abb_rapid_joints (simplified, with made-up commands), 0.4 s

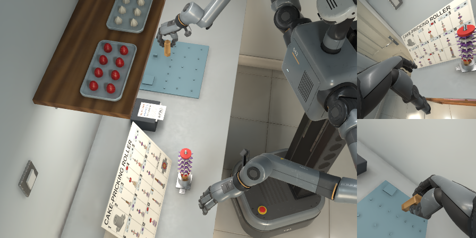R joints 54 111 -92 118 37 -31 87, 491 -507 985, 1 0 -100, 90 -44 1, 21, tips 17 28 123, 25 67 124, 6 64 124, -13 42 57. L joints 22 93 -35 131 50 -54 61, 530 301 1049, 1 0 -100, -100 0 -1, 96, tips 17 13 122, 29 -106 123, 6 -107 125, -18 -107 121. Torso joints 737. Base. Camera 841 835 2437, -16 -53 -83, -96 28 1
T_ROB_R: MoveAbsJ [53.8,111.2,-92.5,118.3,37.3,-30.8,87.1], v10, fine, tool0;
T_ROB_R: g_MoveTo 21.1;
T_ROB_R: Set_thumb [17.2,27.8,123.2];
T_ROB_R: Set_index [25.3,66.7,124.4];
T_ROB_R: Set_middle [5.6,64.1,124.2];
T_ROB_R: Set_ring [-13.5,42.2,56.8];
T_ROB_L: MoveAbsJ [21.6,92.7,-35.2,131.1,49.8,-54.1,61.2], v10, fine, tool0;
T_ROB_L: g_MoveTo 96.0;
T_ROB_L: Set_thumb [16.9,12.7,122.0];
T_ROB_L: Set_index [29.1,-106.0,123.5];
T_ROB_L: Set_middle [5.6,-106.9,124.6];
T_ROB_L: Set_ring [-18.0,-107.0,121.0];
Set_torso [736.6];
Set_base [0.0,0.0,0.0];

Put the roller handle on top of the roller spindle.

T_ROB_R: MoveAbsJ [57.3,108.6,-86.6,126.8,43.3,-37.1,76.2], v300, fine, tool0;
T_ROB_R: g_MoveTo 6.5;
T_ROB_R: Set_thumb [19.3,41.8,119.9];
T_ROB_R: Set_index [24.3,59.4,122.3];
T_ROB_R: Set_middle [5.6,58.0,122.0];
T_ROB_R: Set_ring [-13.3,41.4,57.3];
T_ROB_L: MoveAbsJ [21.5,92.8,-35.1,131.1,49.8,-54.0,61.2], v10, fine, tool0;
